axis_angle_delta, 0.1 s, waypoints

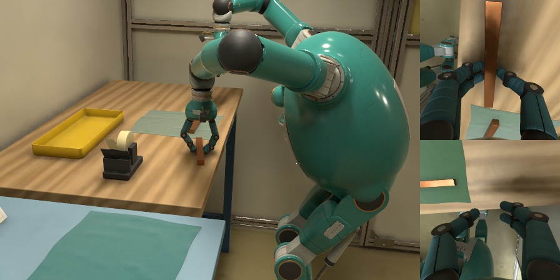R 395 -200 1011, 1 1 -100, -1 -100 -1, 34, tips 0 -27 145, 12 25 146, -12 25 146. L 377 240 877, 1 0 -100, 98 22 1, 20, tips 0 20 146, 12 -17 147, -12 -17 147. Base. Camera 147 1428 1364, 16 -92 -36, -98 -18 3

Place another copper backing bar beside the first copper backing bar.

right position: 0.0 0.1 0.1; gripper: 3.5; thumb: 0.0 0.0 0.0; index: 0.0 0.0 0.0; middle: 0.0 0.0 0.0
left position: 0.0 0.1 -0.4; rotation: -0.49 0.44 -0.75 0.3; gripper: 1.4; thumb: 0.0 -0.7 0.0; index: 0.0 -0.3 0.0; middle: 0.0 0.5 0.0
base: 0.0 -0.1 0.0
